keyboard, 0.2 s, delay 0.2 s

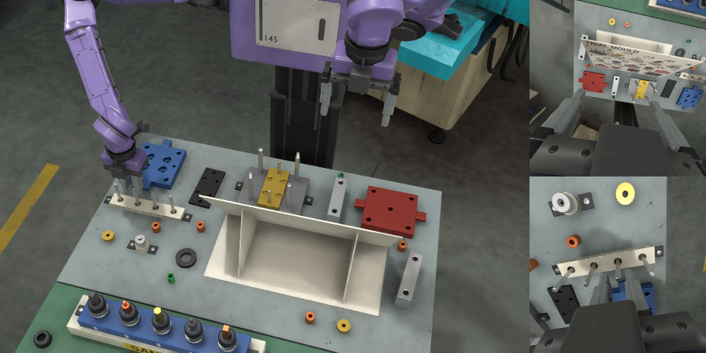R -333 1062 864, 0 100 0, -97 0 26, 24. L 156 641 687, 0 100 0, -97 0 26, 94. Base. Camera 1975, 0 77 64, 100 0 0

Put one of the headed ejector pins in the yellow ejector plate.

-
